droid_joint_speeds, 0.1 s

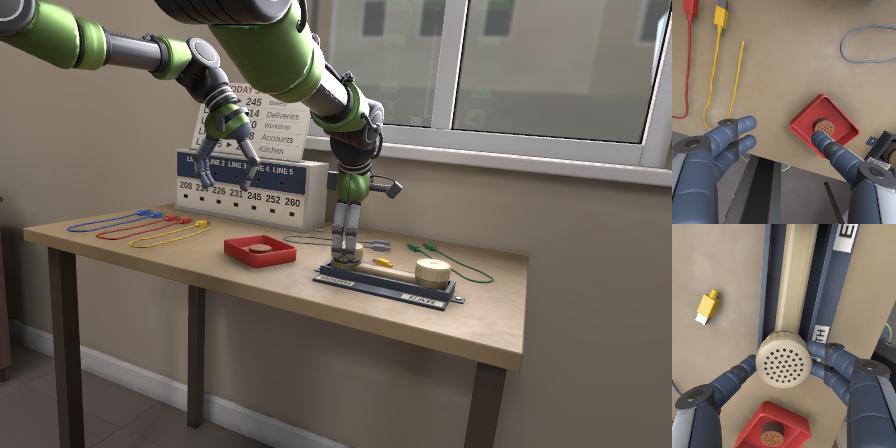R joints -5 -2 78 14 -38 159, 500 -165 855, 0 1 -100, -95 -32 0, 49, tips 0 -34 145, 12 31 146, -12 31 146. L joints -6 1 90 37 -74 111, 488 116 938, 0 0 -100, 34 -94 0, 60, tips 0 39 145, 12 -38 147, -12 -38 147. Torso joints 828. Base. Camera -193 -509 1066, 86 46 -21, 49 -87 8

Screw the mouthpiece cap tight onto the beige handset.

[0.00, 0.00, 0.00, 0.07, -0.05, -0.11, 0.73, 0.000, -0.130, 0.030, 0.000, 0.110, 0.030, 0.000, 0.110, 0.030, 0.00, 0.00, 0.00, 0.00, 0.00, 0.00, 0.52, 0.000, 0.000, 0.000, 0.000, 0.000, 0.000, 0.000, 0.000, 0.000, 0.000, 0.000, 0.000, 0.00]
